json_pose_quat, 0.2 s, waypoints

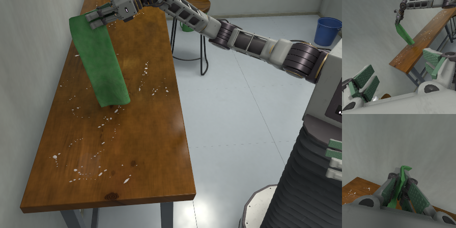R 491 -848 401, 80 -52 -30, -56 -82 -6, 5. L 415 -31 244, 25 -97 -7, -91 -21 -37, 112. Camera 1063 -24 854, -57 -47 -68, -64 77 0
{"right": {"position": [0.491, -0.848, 0.401], "rotation": [0.151, 0.763, -0.256, 0.574], "gripper": 0.005}, "left": {"position": [0.415, -0.031, 0.244], "rotation": [0.309, 0.485, -0.548, 0.607], "gripper": 0.112}}

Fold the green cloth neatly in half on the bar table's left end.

{"right": {"position": [0.416, -0.818, 0.406], "rotation": [0.174, 0.761, -0.270, 0.564], "gripper": 0.007}, "left": {"position": [0.416, -0.031, 0.243]}}
